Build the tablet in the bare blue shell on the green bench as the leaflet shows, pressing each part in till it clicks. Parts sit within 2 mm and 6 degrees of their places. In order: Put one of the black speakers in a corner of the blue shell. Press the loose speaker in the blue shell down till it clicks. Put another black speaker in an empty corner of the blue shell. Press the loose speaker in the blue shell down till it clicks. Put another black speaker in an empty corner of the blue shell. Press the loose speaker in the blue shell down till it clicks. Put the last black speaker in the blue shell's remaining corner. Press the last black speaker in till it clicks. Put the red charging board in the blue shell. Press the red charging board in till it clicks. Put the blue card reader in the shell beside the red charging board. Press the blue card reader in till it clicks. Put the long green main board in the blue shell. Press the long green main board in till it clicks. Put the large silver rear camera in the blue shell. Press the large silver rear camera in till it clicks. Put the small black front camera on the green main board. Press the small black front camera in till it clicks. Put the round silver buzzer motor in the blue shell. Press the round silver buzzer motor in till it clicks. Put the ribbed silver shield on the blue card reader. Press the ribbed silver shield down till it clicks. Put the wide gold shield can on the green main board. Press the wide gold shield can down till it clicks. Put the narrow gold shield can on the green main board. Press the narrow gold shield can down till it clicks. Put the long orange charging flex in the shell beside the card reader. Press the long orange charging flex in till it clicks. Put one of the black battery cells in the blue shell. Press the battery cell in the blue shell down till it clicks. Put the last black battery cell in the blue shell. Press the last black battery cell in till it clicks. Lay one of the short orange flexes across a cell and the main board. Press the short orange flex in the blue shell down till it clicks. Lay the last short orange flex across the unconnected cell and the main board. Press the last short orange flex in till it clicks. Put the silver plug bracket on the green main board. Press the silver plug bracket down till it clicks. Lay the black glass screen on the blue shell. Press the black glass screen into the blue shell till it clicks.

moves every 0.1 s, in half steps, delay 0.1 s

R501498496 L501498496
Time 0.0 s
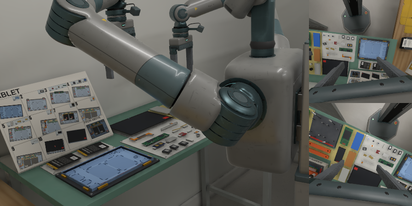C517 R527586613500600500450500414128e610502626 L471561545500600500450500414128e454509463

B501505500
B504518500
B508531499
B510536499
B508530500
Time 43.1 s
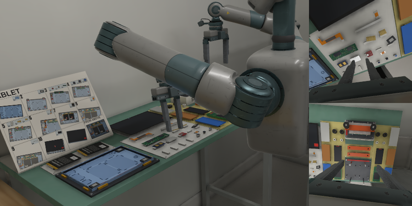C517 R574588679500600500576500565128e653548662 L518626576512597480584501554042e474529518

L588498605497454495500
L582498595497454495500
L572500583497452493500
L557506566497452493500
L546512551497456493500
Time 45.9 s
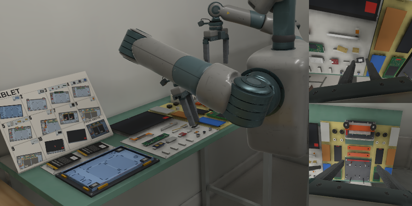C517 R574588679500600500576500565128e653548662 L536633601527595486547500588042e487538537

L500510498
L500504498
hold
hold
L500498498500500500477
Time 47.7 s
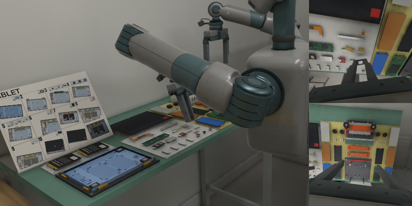C517 R574588679500600500576500565128e653548662 L529627595524596485550501587029e482532529

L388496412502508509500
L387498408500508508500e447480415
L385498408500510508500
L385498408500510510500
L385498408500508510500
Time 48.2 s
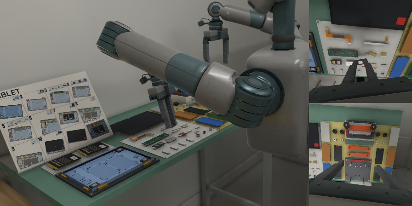C517 R574588678500600500576500565128e653548662 L506626578518597485555503584030e470528511

L383498407500508510500
L383498407500508508500
L383498407502508509500
L385498408502508509500
L385498408502508509500e474500404
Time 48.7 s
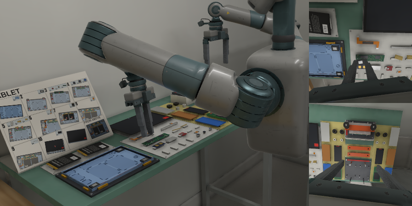C517 R574588678500600500576500565128e653548662 L483626560511598486559505581029e462527490

L385498408502508511500
L385498408502508511500
L385498408502508511500
L385500408500508508500e480526404
L383500407502508509500e480536404
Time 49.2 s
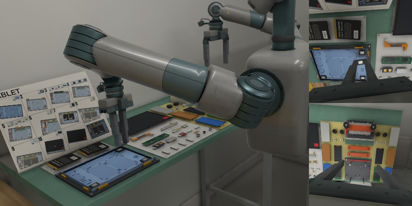C517 R574588678500600500576500565128e653548662 L459626542504599487563508577029e457528470

L383500407502508509500e483538406
L386498410502508509500
L392498413502508511500
L402498422502508511500
L415502430502508511500e495538436
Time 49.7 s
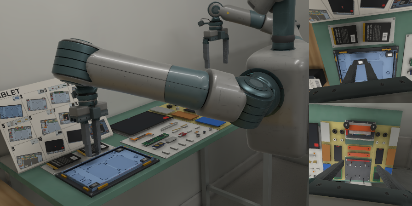C517 R574588678500600500576500565128e653548662 L436626525498599489567510574029e455534451

L428512444502508509500e495540448
L443526453502506509500e494540460
L460528467503506507500
L474522478
L488512487501502504500
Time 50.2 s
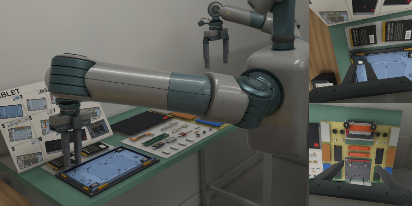C517 R574588678500600500576500565128e653548662 L423630515492599491570512570029e455541442

L495506493
hold
hold
L500498498
hold
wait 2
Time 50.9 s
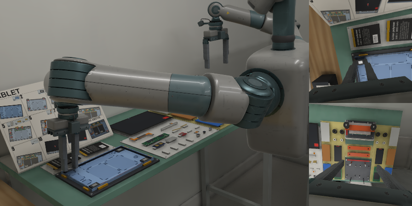C517 R574588678500600500576500565128e653548662 L422631514491599491570513570029e455541442

hold
L500498500
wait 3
L502506500
L500512500
L500514500
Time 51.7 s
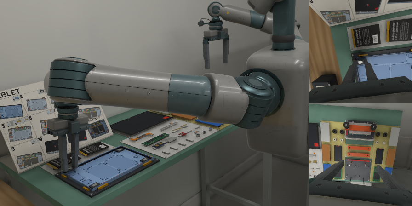C517 R574588678500600500576500565128e653548662 L422632514491599491570513570029e454542442

L500510498
hold
L502502498500500500510
L500500498500500500506
hold
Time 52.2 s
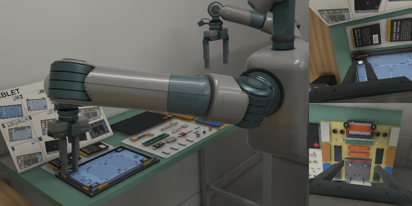C517 R574588678500600500576500565128e653548662 L422634514491599491570513570035e454542443

hold
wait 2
L502492498510500490500
L502484498520500482465
L500484498520500482500
L501490496
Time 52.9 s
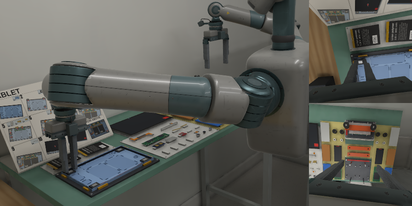C517 R574588678500600500576500565128e653548662 L422632514497600498571503571000e455544439

hold
hold
L502506500
L502514498
L500524498
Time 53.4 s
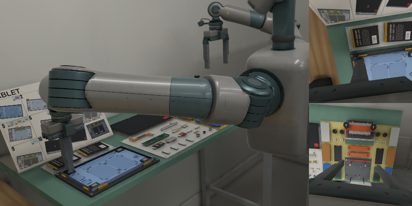C517 R574588678500600500576500565128e653548662 L422633514500600500571500571000e455545437

L500528498
L500522498
hold
hold
hold
hold
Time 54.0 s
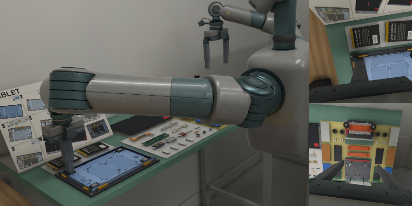C517 R574588678500600500576500565128e653548662 L422634514499600500571500571000e454546438

L502490498
L506466499500502498538
L519450508500512498500
L537446520500522500500e504472511
L564460536500534500500e501472523
L585480553500542500500e499476535
